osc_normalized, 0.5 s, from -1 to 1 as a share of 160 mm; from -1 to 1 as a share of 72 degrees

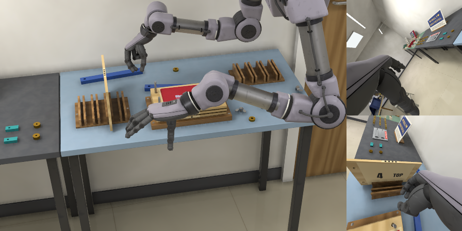R 462 -264 165, -8 31 -95, 85 -48 -23, 18, tips 15 32 124, 22 66 125, 5 63 124, -11 40 65, -27 38 59. L 432 342 310, 41 23 -89, -91 21 -36, 96, tips 15 12 123, 26 -105 124, 5 -106 125, -16 -106 122, -40 -102 103. Base. Camera 428 1551 1264, -4 -81 -59, -100 7 -3

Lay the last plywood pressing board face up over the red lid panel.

[0.636, 0.171, 0.309, -0.181, -0.114, 0.410, 0.56, -0.001, -0.023, 0.004, -0.001, 0.004, 0.005, 0.000, 0.007, 0.005, 0.000, 0.000, 0.003, 0.002, 0.001, 0.003, 0.000, 0.000, 0.000, 0.000, 0.000, 0.000, -1.00, 0.000, 0.000, 0.000, 0.000, 0.000, 0.000, 0.000, 0.000, 0.000, 0.000, 0.000, 0.000, 0.000, 0.000, 0.000, 0.000, 0.000, 0.000]
